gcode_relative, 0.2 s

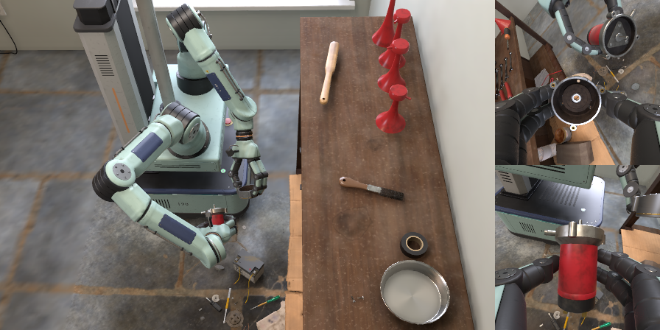R 190 -490 441, -6 72 -69, 99 14 6, 46, tips 0 -34 176, 15 35 178, -15 33 177. L 299 -378 498, 7 -72 -69, -78 39 -49, 60, tips 0 42 176, 15 -41 177, -15 -42 177. Camera 428 -1409 2081, -7 58 -81, 100 5 -5

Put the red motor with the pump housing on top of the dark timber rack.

T1 G91 G1 X10.4 Y-13.7 Z39.9 A2.4 B1.0 C-1.3 S31.7
T2 G91 G1 X-4.8 Y-6.5 Z45.5 A-3.4 B-3.6 C-6.2 S45.7
